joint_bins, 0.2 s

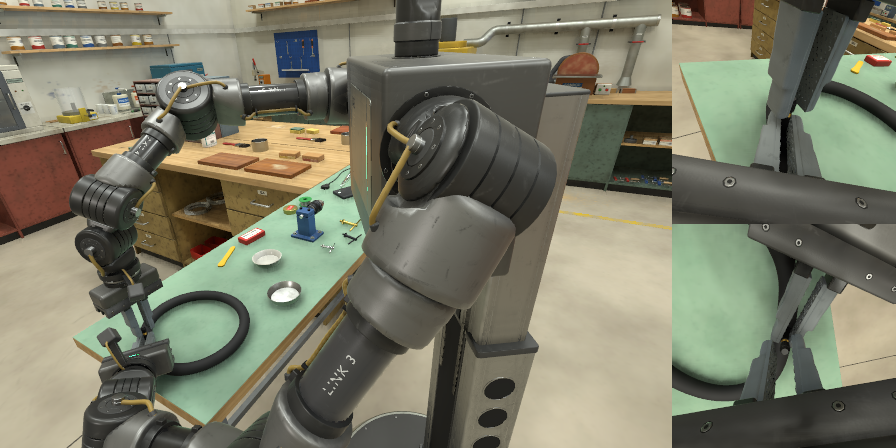R joints 95 -8 -133 65 -51 22 -155, 589 -33 68, 0 0 -100, 60 80 0, 17. L joints 31 12 -35 67 -48 5 -163, 587 -25 38, 30 -92 -26, -95 -31 0, 9. Torso joints 822. Base. Camera 207 549 568, -4 -89 -46, -100 8 -5

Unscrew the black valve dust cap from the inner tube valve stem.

124 130 138 125 117 123 163 55 128 128 128 128 128 128 128 0 128 128 128 128
